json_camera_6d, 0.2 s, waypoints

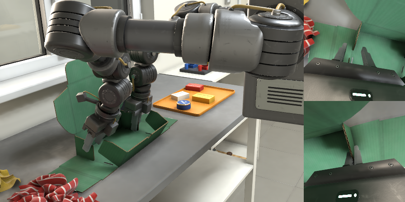R -61 94 1315, -15 89 44, 52 -31 80, 3. L -180 129 1094, -39 75 54, 52 -31 80, 45. Base. Camera 547, -4 -94 -34
{"right": {"position": [-0.061, 0.094, 1.315], "rotation": [-0.842, -0.348, 0.412, 0.518, -0.309, 0.797], "gripper": 0.003}, "left": {"position": [-0.180, 0.129, 1.094], "rotation": [-0.764, -0.588, 0.266, 0.517, -0.311, 0.797], "gripper": 0.045}, "base": [0.000, 0.000, 0.000]}

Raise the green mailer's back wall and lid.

{"right": {"position": [-0.061, 0.103, 1.320], "rotation": [-0.844, -0.338, 0.417, 0.519, -0.312, 0.796], "gripper": 0.000}, "left": {"position": [-0.190, 0.155, 1.111], "rotation": [-0.747, -0.617, 0.246, 0.517, -0.307, 0.799], "gripper": 0.040}, "base": [0.000, 0.000, 0.000]}
